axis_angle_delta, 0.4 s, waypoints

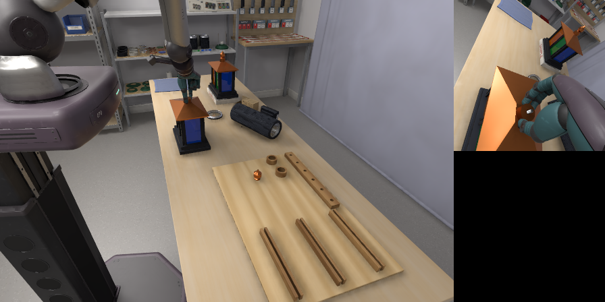R 286 447 195, 2 0 -100, 12 99 0, 21, tips 16 29 124, 24 66 125, 6 65 126, -10 43 56, -22 42 51. Base. Camera 367 -487 578, 7 82 -56, 100 -8 1

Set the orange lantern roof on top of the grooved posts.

position: 0.0 0.0 0.0; gripper: 3.8; thumb: 0.0 -1.1 0.0; index: 0.0 1.0 0.0; middle: 0.1 0.9 0.0; ring: 0.0 -0.2 0.2; little: 0.0 -0.1 0.2
base: -0.1 0.0 0.0
